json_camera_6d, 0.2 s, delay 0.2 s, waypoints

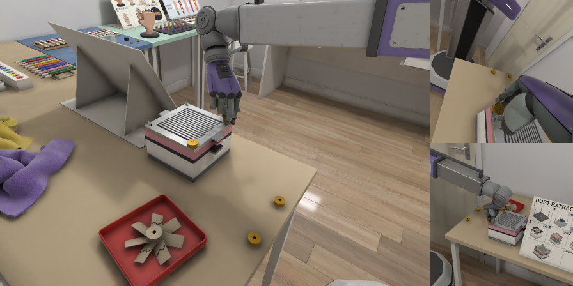R 33 -68 680, -5 81 58, 31 56 -76, 21, tips 15 29 122, 24 65 123, 6 64 123, -9 31 78, -18 32 70. Base. Camera 1216, 5 -81 -58
{"arm": {"position": [0.033, -0.068, 0.680], "rotation": [0.949, -0.147, 0.280, 0.312, 0.564, -0.764], "gripper": 0.021, "thumb": [0.015, 0.029, 0.122], "index": [0.024, 0.065, 0.123], "middle": [0.006, 0.064, 0.123], "ring": [-0.009, 0.031, 0.078], "little": [-0.018, 0.032, 0.070]}, "base": [0.000, 0.000, 0.000]}

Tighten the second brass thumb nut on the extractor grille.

{"arm": {"position": [0.033, -0.067, 0.680], "rotation": [0.982, -0.072, 0.177, 0.186, 0.578, -0.795], "gripper": 0.001, "thumb": [0.018, 0.058, 0.110], "index": [0.022, 0.050, 0.119], "middle": [0.005, 0.050, 0.117], "ring": [-0.008, 0.030, 0.073], "little": [-0.016, 0.031, 0.065]}, "base": [0.000, 0.000, 0.001]}
